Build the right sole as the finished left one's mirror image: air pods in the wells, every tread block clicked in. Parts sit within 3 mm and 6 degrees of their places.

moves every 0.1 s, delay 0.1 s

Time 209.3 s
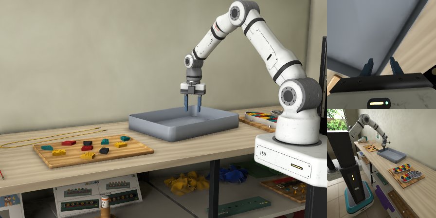C511 R532592728500600500595500470049e575482663

R446500478500508500500
R446500478499508501500
R446500479500508501500
R446500479500509501500
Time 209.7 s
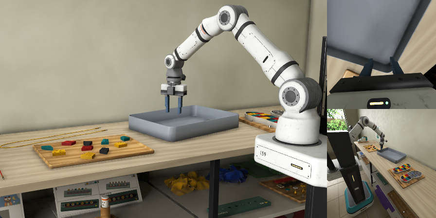C511 R509592719500600500591500459049e563487660

R445500479500509500500
R445500479500508500500
R446501479500508501500
R446504479500508501500
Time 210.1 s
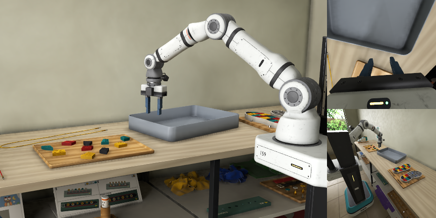C511 R487592711501600500585499448049e551495656

R447510479500508501500
R450518480500508500500
R462524485500508500500
R474527490500508501500
